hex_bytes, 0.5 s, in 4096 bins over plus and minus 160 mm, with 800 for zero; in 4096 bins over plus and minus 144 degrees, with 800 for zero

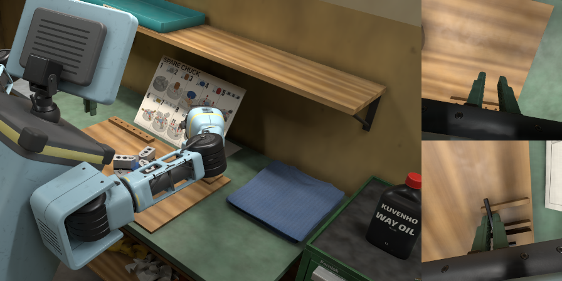R 42 865 1282, 1 100 -1, 63 0 78, 6. L -338 733 1390, 0 100 -1, -75 0 66, 22. Base. Camera 893, 6 50 86, 99 -11 0

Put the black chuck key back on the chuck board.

805804804801802802D1B800800800800800800CDA800800800
